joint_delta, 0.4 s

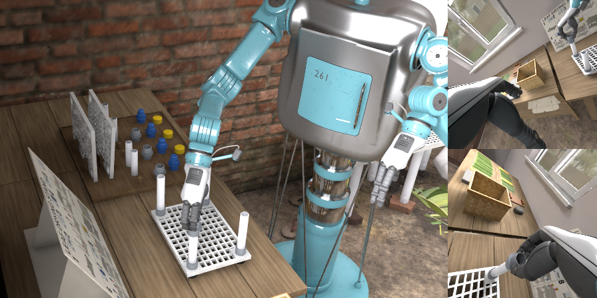R joints 57 9 -43 60 30 -62 13, 640 -87 179, -1 0 -100, 94 34 0, 22, tips 15 29 125, 21 67 125, 4 65 125. L joints 20 43 -6 144 37 -107 38, 387 272 310, 0 0 -100, -100 0 0, 96, tips 15 12 123, 21 -106 124, 4 -106 125. Torso joints 357. Base. Camera 1481 524 1037, -71 -46 -53, -58 81 7

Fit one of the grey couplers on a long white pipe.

R498498499493499508498485t502508498i500495499m499497499 L501500499499500500500500 B500500500
